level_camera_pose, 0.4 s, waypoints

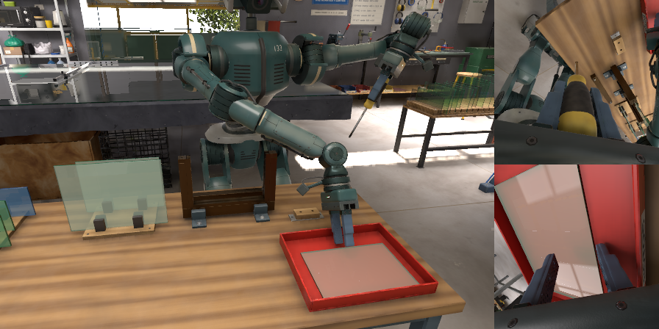R 238 481 624, 10 85 -52, -14 53 83, 48. L 380 196 941, -40 91 -4, -51 -26 -82, 29. Base. Camera 1279, 0 41 91, 100 -1 0
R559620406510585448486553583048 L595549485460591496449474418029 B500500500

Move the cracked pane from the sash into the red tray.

R559620408510585448486553584048 L595549485460591496449474418001
